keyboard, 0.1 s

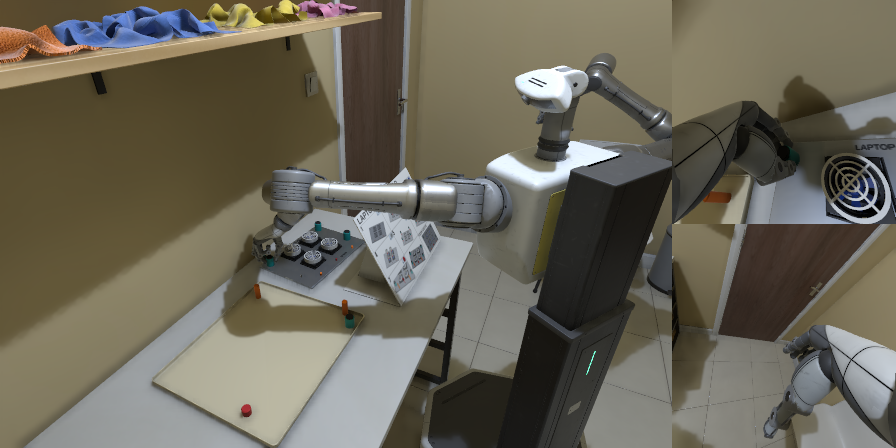R 783 457 1489, 0 100 0, -46 0 89, 104, tips 9 -10 133, 25 112 135, 7 113 135, -11 113 131. L -263 781 1162, 0 100 -1, 100 0 -5, 18, tips 16 -33 134, 25 -67 136, 6 -68 134, -11 -43 65. Base. Camera 819, -2 49 87, 100 5 0

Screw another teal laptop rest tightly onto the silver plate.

L> e10 x15
